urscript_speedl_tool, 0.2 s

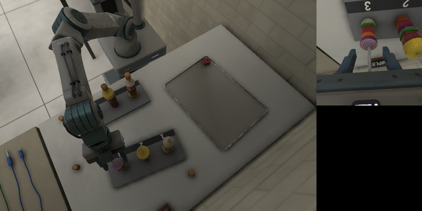R -149 586 52, 15 91 -38, 93 0 37, 56. Base. Camera 712, -1 92 40, 100 1 0

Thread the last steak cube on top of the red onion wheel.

speedl(in_tool([-0.050, 0.028, -0.206, 0.00, 0.00, 0.00]), a=5)
rq_move(126)
set_base([0.000, 0.000, 0.00])
